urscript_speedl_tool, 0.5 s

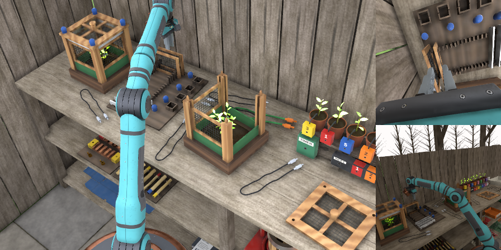R -195 1255 1885, 1 100 0, -60 0 -80, 20. Base. Camera 2298, -6 69 73, 100 9 0

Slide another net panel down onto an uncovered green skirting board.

speedl(in_tool([-0.056, 0.001, 0.014, 0.00, -0.01, -0.04]), a=5)
rq_move(210)
set_base([0.000, 0.000, 0.000])
